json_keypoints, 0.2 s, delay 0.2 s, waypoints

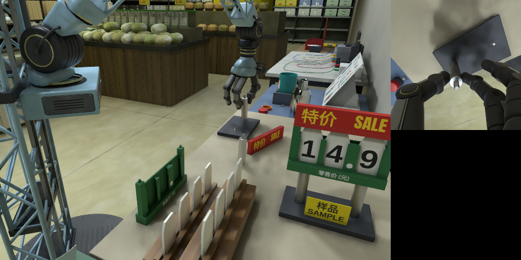R 735 43 111, 0 -1 -100, -96 -29 0, 19, tips 0 -23 175, 30 57 178, 0 19 180, -30 57 178. Camera 228 -975 466, 25 88 -40, 96 -28 0
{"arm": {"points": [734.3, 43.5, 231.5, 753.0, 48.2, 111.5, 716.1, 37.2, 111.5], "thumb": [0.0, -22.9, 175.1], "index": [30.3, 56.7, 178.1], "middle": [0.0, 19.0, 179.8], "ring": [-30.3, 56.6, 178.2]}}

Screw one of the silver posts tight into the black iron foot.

{"arm": {"points": [736.1, 42.9, 227.5, 747.9, 45.5, 107.5, 725.1, 38.9, 107.5], "thumb": [0.0, -11.3, 170.8], "index": [30.3, 57.2, 178.0], "middle": [0.0, 1.7, 173.5], "ring": [-30.3, 57.2, 178.1]}}
